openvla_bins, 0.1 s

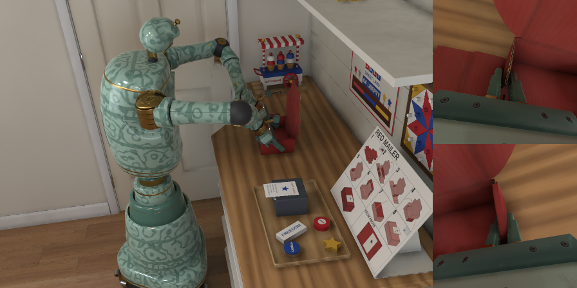R 275 15 1908, 70 59 41, 4 54 -84, 9. L 276 -91 2088, 74 56 39, 5 53 -85, 14. Base. Camera 1072, -8 -84 -53

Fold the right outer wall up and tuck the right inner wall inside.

128 130 130 128 128 128 16 128 127 127 128 128 128 46 128 128 128
